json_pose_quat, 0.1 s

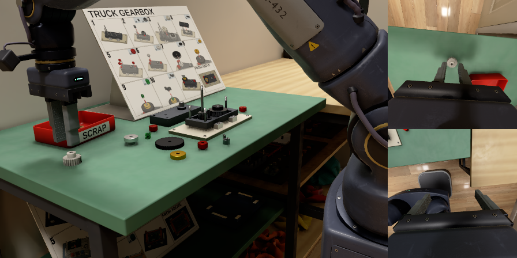R 266 -276 217, 0 0 -100, 0 -100 0, 110. L 552 351 52, 0 0 -100, 100 3 0, 28. Camera -21 703 263, 60 -74 -31, -78 -62 -3
{"right": {"position": [0.266, -0.276, 0.217], "rotation": [0.000, 1.000, 0.000, -0.001], "gripper": 0.110}, "left": {"position": [0.552, 0.351, 0.052], "rotation": [0.003, -0.697, -0.717, 0.000], "gripper": 0.028}}

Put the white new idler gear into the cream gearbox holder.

{"right": {"rotation": [0.000, 1.000, 0.000, 0.000]}, "left": {"position": [0.551, 0.347, 0.033], "rotation": [0.002, -0.697, -0.717, -0.001]}}
